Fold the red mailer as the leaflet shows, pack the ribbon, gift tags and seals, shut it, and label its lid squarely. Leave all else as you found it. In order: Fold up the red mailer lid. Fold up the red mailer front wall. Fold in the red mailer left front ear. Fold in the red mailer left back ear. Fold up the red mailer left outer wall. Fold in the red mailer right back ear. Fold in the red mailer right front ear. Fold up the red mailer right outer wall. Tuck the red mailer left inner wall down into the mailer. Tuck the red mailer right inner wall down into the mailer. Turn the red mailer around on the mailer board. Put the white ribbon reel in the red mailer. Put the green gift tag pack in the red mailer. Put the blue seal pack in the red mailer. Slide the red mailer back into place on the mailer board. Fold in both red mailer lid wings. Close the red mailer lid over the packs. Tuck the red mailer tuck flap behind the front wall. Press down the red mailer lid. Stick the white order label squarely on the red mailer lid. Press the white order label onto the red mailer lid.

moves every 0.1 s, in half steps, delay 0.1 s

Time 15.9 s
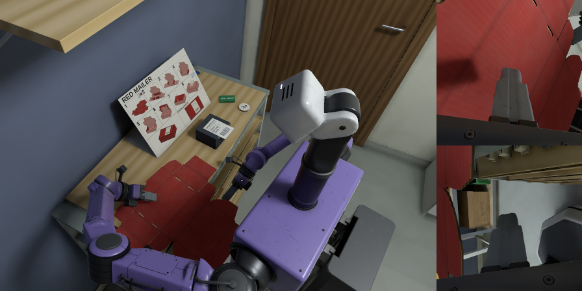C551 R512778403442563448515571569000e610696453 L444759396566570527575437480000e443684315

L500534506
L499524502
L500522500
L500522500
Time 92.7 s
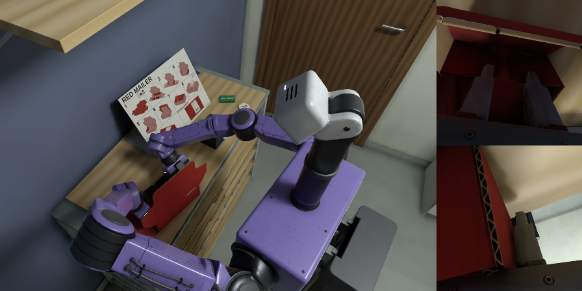C551 R480761408556573461566489575017e526692428 L439752375505597525421488561036e449639304

R507526496498498492500
hold
hold
hold
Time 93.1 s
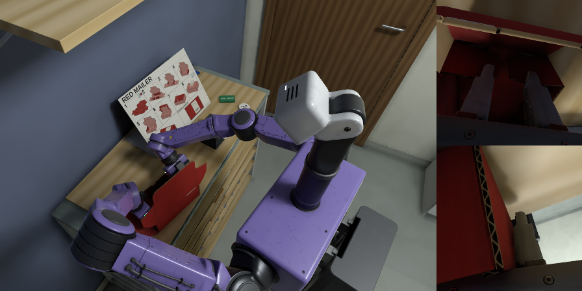C551 R480762408556573461566490575017e526692428 L439752375505597525421488561036e449639304

hold
hold
R507504494494498493507
R505486495493498498509
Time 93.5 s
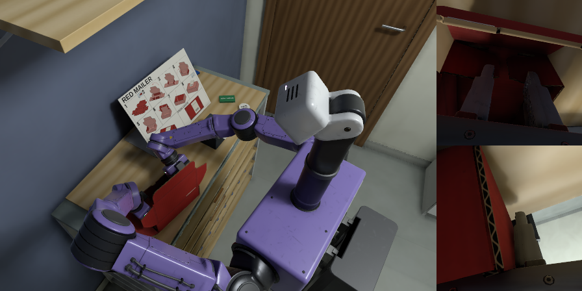C551 R480762408556573461566490575017e526692428 L439752375505597525421488561036e449639304

R491462505502496516500
R474440519517496539500
R457420532533496559500e565444586
R454410535539498566500
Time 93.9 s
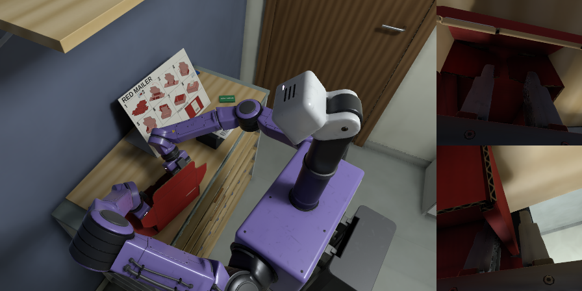C551 R477753410542585469565496576026e534685439 L439752375506597525422489561036e449639304

R460416528534498557500
R470430519528500540500
R472468495525500514500
R468502474522500496474
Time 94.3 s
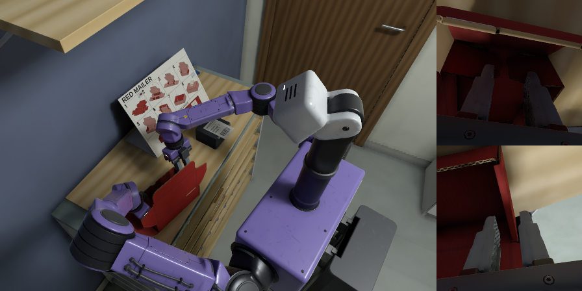C551 R472740414517598487565499576026e541678446 L439752375506597525422489561036e449639304

R460536451504500505500
R455556442482502524500
R461574447469504538500
R468584459468504536500 L499518498496502499500
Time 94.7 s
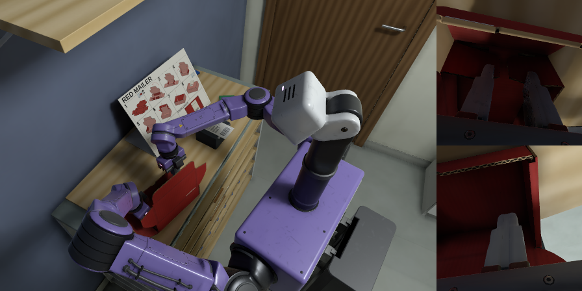C551 R466746406511598486566504575000e537680443 L439752375506597525422489561036e449639304

R479590475480502524500 L499510498490506494500
R486586485 L499498498485510492500
R493570496 L499480498479508491500
R498552499 L499458498479506498463e519476524
